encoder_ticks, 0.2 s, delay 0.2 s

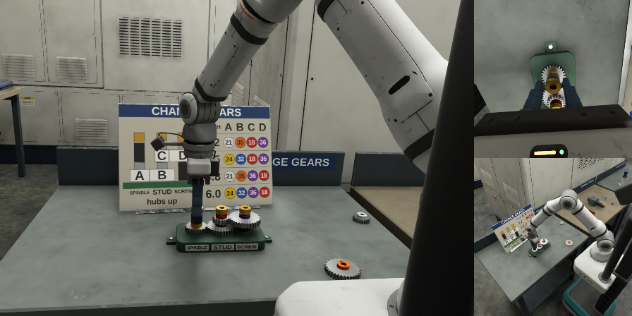R joints -34 39 102 0 40 -55, 510 303 947, -1 0 -100, 100 -2 -1, 34. Torso joints 572. Base. Camera -316 355 1306, 95 -16 -28, -15 -99 6
1663,2487,3206,2053,2505,1419,34,572,0,0,2048

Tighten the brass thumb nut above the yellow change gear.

1662,2486,3208,2049,2503,1126,17,572,0,0,2048
